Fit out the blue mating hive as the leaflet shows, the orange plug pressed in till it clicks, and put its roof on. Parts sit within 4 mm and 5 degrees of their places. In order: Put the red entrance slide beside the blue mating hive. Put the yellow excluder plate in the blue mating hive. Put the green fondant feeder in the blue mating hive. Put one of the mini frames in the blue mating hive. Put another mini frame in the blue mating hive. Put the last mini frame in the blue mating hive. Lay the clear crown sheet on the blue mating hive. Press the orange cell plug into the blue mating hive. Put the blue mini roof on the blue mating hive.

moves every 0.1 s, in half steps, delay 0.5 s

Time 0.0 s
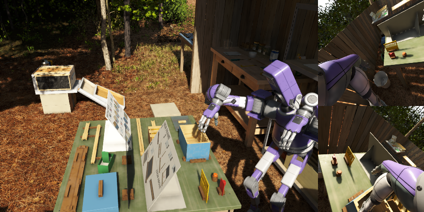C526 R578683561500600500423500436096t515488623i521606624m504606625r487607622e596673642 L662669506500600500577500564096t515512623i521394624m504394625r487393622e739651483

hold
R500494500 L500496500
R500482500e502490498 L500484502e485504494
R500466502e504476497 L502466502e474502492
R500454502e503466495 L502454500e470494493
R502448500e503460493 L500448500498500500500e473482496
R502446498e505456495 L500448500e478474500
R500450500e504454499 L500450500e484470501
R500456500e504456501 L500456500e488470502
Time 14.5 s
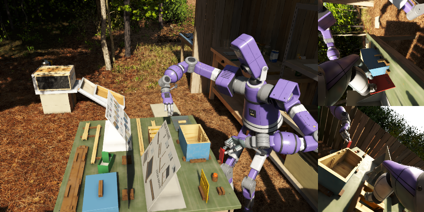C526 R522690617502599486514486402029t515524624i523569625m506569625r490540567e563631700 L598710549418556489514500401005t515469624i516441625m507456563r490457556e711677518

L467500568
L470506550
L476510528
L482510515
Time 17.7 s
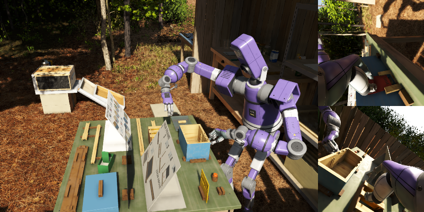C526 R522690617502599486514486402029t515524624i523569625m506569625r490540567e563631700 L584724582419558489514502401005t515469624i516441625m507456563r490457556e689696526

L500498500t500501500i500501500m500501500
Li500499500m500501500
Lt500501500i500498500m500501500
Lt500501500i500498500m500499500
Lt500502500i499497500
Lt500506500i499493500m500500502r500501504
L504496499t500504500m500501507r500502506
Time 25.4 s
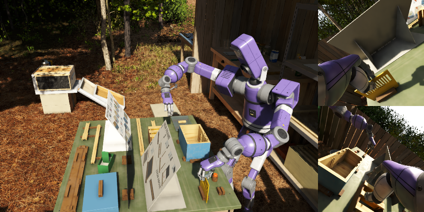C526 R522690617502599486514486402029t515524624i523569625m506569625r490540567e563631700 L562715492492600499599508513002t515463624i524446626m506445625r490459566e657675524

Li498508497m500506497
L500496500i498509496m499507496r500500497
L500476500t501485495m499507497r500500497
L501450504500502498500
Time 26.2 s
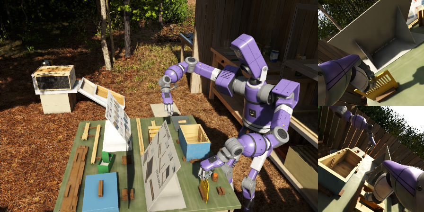C526 R522690617502599486514486402029t515524624i523569625m506569625r490540567e563631700 L562713492492600499599508513000t515461624i523448625m506447624r490459561e657675523

L498450584502540500500
L496456586502540498500
L496458588502540498500r500499499
L498460585502540500500
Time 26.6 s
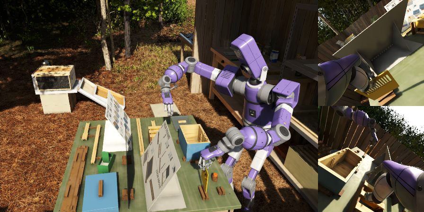C526 R522690617502599486514486402029t515524624i523569625m506569625r490540567e563631700 L562698500492600499600508501000t515461624i523448625m506447625r490458558e657670522

L498462585500540500500
L496466586500538500500
L496468588502540500500e472482513
L497472590502540500500
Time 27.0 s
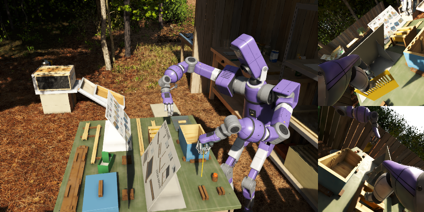C526 R522690617502599486514486402029t515524624i523569625m506569625r490540567e563631700 L562689517493600502596507473000t515460624i523448625m506447625r490457557e655668523

L498476587500538500500
L497480592502538500500
L497484592502540498500
L497488590500540498500
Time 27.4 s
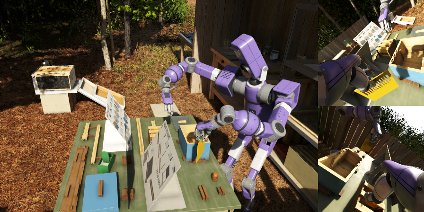C526 R522690617502599486514486402029t515524624i523569625m506569625r490540567e563631700 L561681535493600504585507448000t515460624i523448625m506447625r490457556e650665525

L497492592500538500500
L497496594502538500500
L497500594502540500500
L495500592500540500500
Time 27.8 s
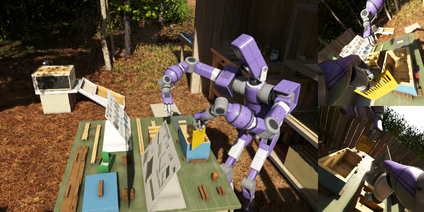C526 R522690617502599486514486402029t515524624i523569625m506569625r490540567e563631700 L561677554495600506567507426000t515460624i523448625m506447625r490457556e643663530

L497500592500538500500e461484545
L498502587500536500500e468474538
L498506575500530500500e475474531
L499514555502522500500e483482521
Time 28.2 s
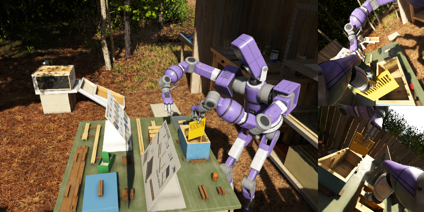C526 R522690617502599487514486402029t515524624i523569625m506569625r490540567e563631700 L560676573497600507544507411000t515460624i523448625m506447625r490457556e634662538

L498516535502514500500e490490514
L498518514e500498502
L499512504500502500500
hold
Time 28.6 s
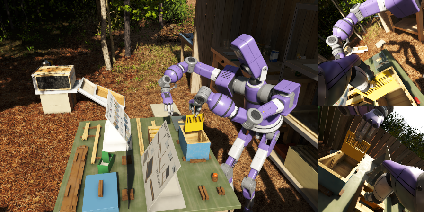C526 R522690617502599486514486402029t515524624i523569625m506569625r490540567e563631700 L560677590499600507520507402000t515460624i523448625m506447625r490457556e627658546

hold
L500500500
hold
L502504500
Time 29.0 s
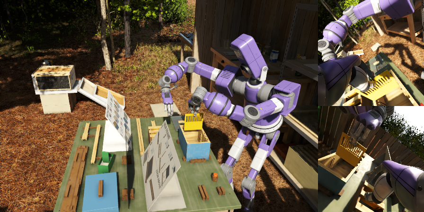C526 R522690617502599486514486402029t515524624i523569625m506569625r490540567e563631700 L560680595500600507514507401000t515460624i523448625m506447625r490457556e626657548

L502508500502500500500e505500493
L502512500e507498491
L502510500502498500500e506496489
L502510500e505498491
L500510500e505496493
L500510500e503496495
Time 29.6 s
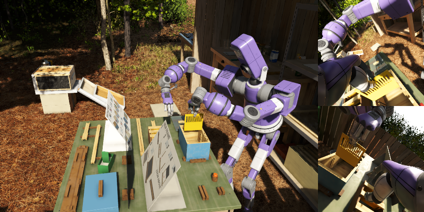C526 R522690617502599486514486402029t515524624i523569625m506569625r490540567e563631700 L560681595500600508513507401000t515460624i523448625m506447625r490457556e626657547

L500512500e503496495
L500512500e503496495
L500510500e503494495
L500510500e503496495
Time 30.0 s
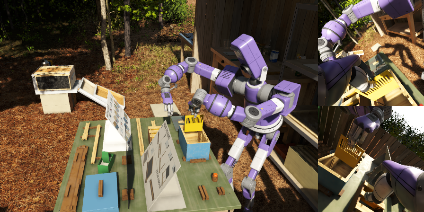C526 R522690617502599486514486402029t515524624i523569625m506569625r490540567e563632700 L560683595500600509514509401000t515460624i523448625m506447625r490457556e627656545

L500510500e503496495
L500512500
L500510500
L500512500
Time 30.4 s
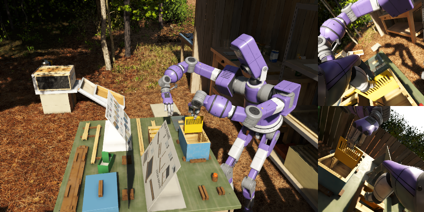C526 R522690617502599486514486402029t515524624i523569625m506569625r490540567e563631700 L560685595500600509514509401000t515460624i523448625m506447625r490457556e628655545

L500510500
L500506500
hold
hold
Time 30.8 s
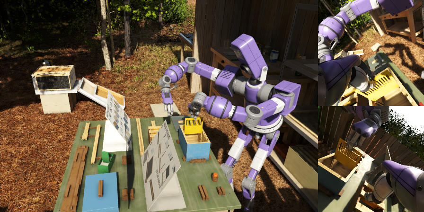C526 R522690617502599486514486402029t515524624i523569625m506569625r490540567e563631700 L560687595500600509514509401000t515460624i523448625m506447625r490457556e628655544

L500520500
L500542500
L500560500
L500568500
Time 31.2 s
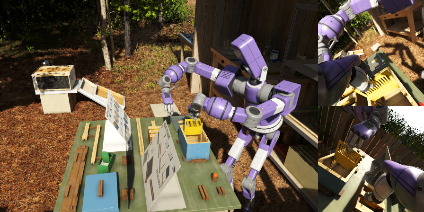C526 R522690617502599486514486402029t515524624i523569625m506569625r490540567e563631700 L560689595500600509514509401000t515460624i523448625m506447625r490457556e628656544

L500568500e506532501
L500562500
L500546500
L500536500
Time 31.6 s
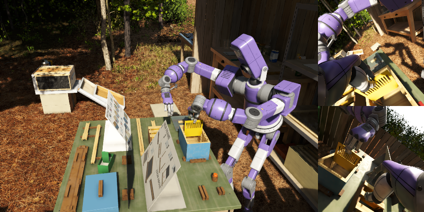C526 R522690617502599486514486402029t515524624i523569625m506569625r490540567e563631700 L560694595500600509514509401000t515460624i523448625m506447625r490457556e629660544

L500522500
L500516500
hold
L500504500
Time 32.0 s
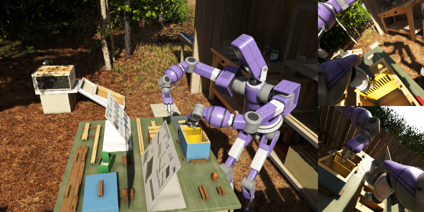C526 R522690617502599486514486402029t515524624i523569625m506569625r490540567e563632700 L560708595500600509514509401000t515460624i523448625m506447625r490457556e630667545

hold
hold
L500500500t500493498i499505499m500503499
Lt500500501i500501500m500501500
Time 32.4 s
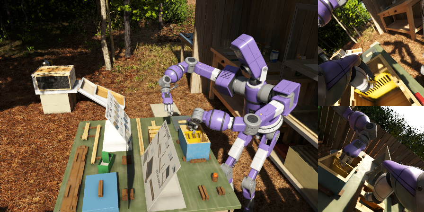C526 R522690617502599486514486402029t515524624i523569625m506569625r490540567e563632700 L560712595500600509514509401000t515460624i523448625m506447625r490457556e630669545

Lt500501500i500499500m500499500
Lt500501499i500498499m500498499
Lt500501499i500497500m500497500
Lt500502500i500497500m500497500
Lt500508500i500490500m500491500r500502504
Lm500492500r500501505
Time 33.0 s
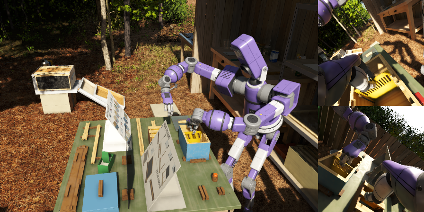C526 R522690617502599486514486402029t515524624i523569625m506569625r490540567e563632700 L560712595500600509514509401001t515462625i523447626m506447625r490457556e630669545

Lr500501505
Lr500501505
R505500495 L500488500r500501504
R520500485 L500466500t500500501r500501504
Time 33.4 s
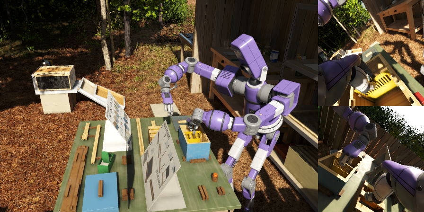C526 R522690617502599486514486402029t515524624i523569625m506569625r490540567e563632700 L560712595500600509514509401008t515465624i523442626m506442625r490457557e630669545

R536500470 L506450485500494500500
R550500457 L517450457498482500500e532472450
R555500450 L527462429498470500500
R555500450 L531478416498464500500
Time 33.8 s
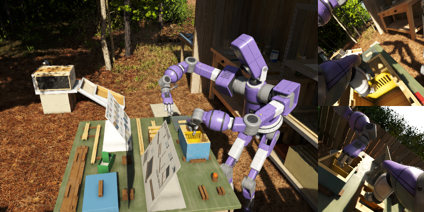C526 R522690617502599486514486402029t515524624i523569625m506569625r490540567e563631700 L560712595500600509514509401020t515471624i523436625m506436625r490459564e630668545

R546500458 L532490414498460498500
R535500468e499476484 L531496416498460498500
R523500480 L530498414498460498500
L530498414498462498500
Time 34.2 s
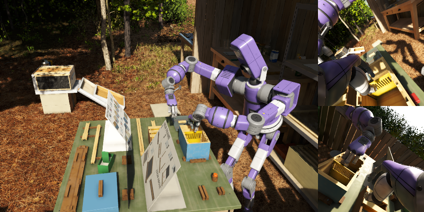C526 R531690609502599487514486402029t515524624i523569625m506569625r490540567e563629698 L563702588499600507525508403020t515471625i523435625m506436625r490460566e635664537

R502500498 L532496414498462498500e568484458
R500500500 L531496416498462498500
L530496414498462498500
L531498416497462496500
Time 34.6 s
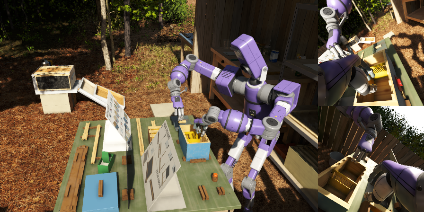C526 R538690602502599487514487402029t515524624i523569625m506569625r490540567e562624695 L569701570497600505551506414020t515470625i523435625m506436625r490460566e650663524

L532496412497460496500
L532496414498462498500
L531496416498464498500
L528496422497466496500e543482489
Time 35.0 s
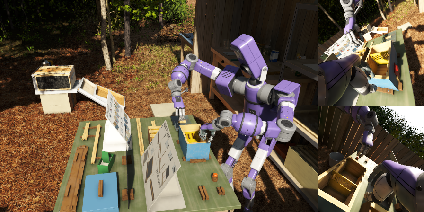C526 R539690602502599486514486402029t515524624i523569625m506569625r490540567e562625695 L576700552497600503573504431020t515470625i523435625m506436625r490460566e664661517

L522496436498470498500
L516498451500478498500
L511500468500486498500
L506500485
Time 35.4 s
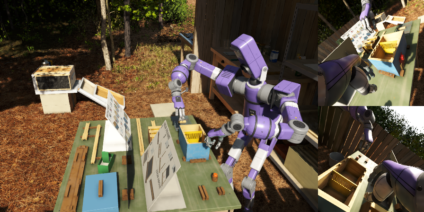C526 R539690602502599486514486402029t515524624i523569625m506569625r490540567e562625695 L582699534498600501589502454020t515470625i523435625m506436625r490460566e676659513

L501500496498498500500
hold
hold
B499500501
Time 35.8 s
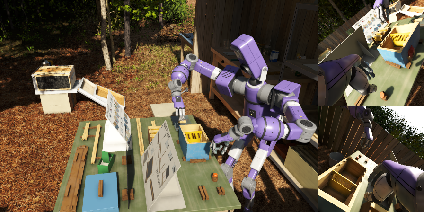C526 R539690602502599486514486402029t515524624i523569625m506569625r490540567e562625695 L586699523500600501595500469020t515470625i523435625m506436625r490460566e682657512

B497499503
B494497508
B490495513
B486493517
B482491521
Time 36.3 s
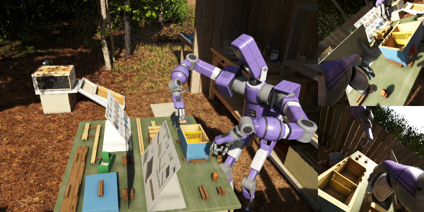C526 R539690602502599486514486402029t515524624i523569625m506569625r490540567e562625695 L586699523500600500595500470020t515470625i523435625m506436625r490460566e682657512

B479490526
B476488531
B473486535
B469484539
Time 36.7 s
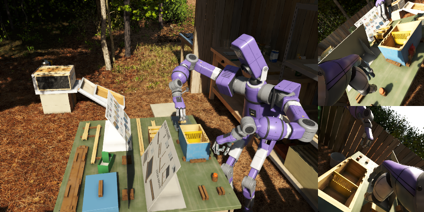C526 R541690601502599487516486402029t515524624i523569625m506569625r490540567e562625695 L590699523500600500596500473020t515470625i523435625m506436625r490460566e688657516

B466482543
B463480547
B459478552
B457477555
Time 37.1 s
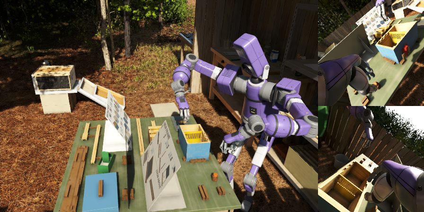C526 R548690600503599487524486404029t515524624i523569625m506569625r490540567e561625695 L603699526500600500598500480020t515470625i523435625m506436625r490460566e702657528

B454476559
B452475561
B448472566
B446470569
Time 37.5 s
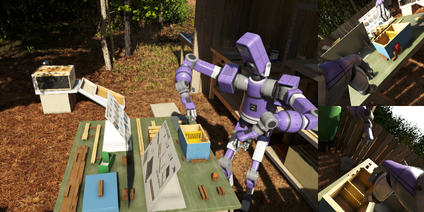C526 R559690600505599487536486408029t515524624i523569625m506569625r490540567e560625696 L623699534500600500600500493020t515470625i523435625m506436625r490460566e722657548

B445469570
B443468573
B441467576
B439466579
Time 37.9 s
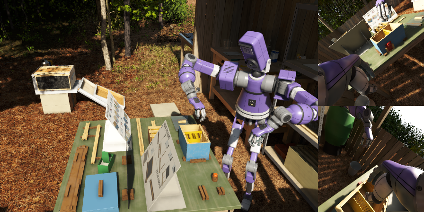C526 R574690601507599489551487415029t515524624i523569625m506569625r490540567e559625696 L648699547500600500600500510020t515470625i523435625m506436625r490460566e744657580

B437465582
B436464583
B434462585
B432461587
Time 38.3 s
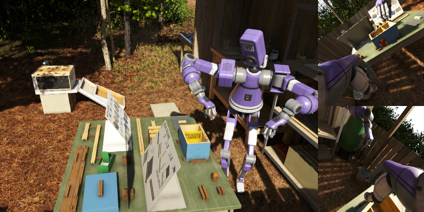C526 R591690607509599490567487427029t515524624i523569625m506569625r490540567e557625697 L675699569500600500595500530020t515470625i523435625m506436625r490460566e762657621

B432461588
B431461589
B430460590
B431460590
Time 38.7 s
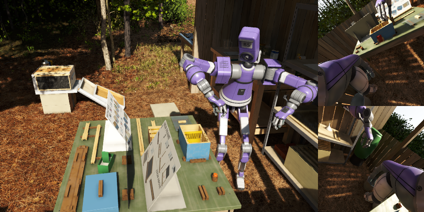C526 R609690617511599493582487445029t515524624i523569625m506569625r490540567e554625697 L699699600500600500586500551020t515470625i523435625m506436625r490460566e772657671

B431460590
B430459592
B430460590
B429459591
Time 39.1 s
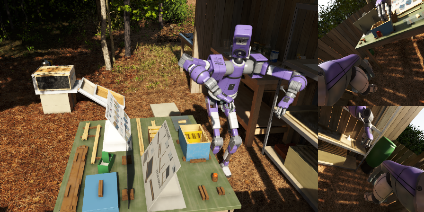C526 R625690633513599496594487468029t515524624i523569625m506569625r490540567e552625696 L716699639500600500570500571020t515470625i523435625m506436625r490460566e769657727

B431461588
B432461588
B432461589
B433462587
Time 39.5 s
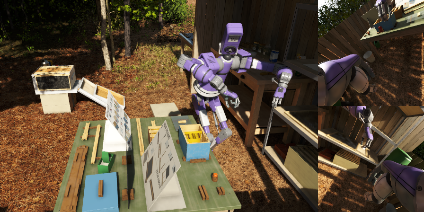C526 R636690652513599499599487493029t515524624i523569625m506569625r490540567e550625695 L723699682500600500549500587020t515470625i523435625m506436625r490460566e751657780

B435463584
B437464581
B437464582
B440466578
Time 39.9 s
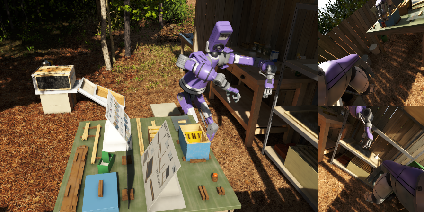C526 R642690674513599503597487518029t515524624i523569625m506569625r490540567e548625693 L719699725500600500526500597020t515470625i523435625m506436625r490460566e721657826

B440467578
B443469573
B444470571
B447471568
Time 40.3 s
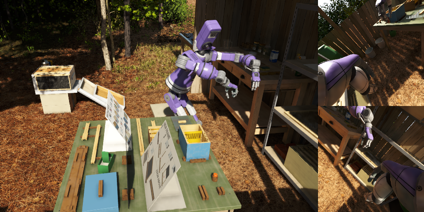C526 R643690695512599506590487541029t515524624i523569625m506569625r490540567e547625691 L705699763500600500502500600020t515470625i523435625m506436625r490460566e684657861

B450472564
B451473562
B454475558
B458478554
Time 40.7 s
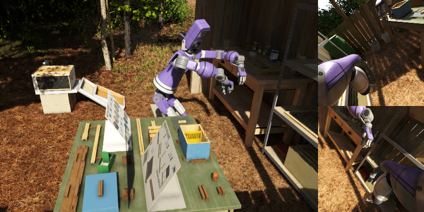C526 R639690714511599508579487560029t515524624i523569625m506569625r490540567e546625689 L685699793500600500480500598020t515470625i523435625m506436625r490460566e643657885

B460479551
B462481548
B466483542
B469484539
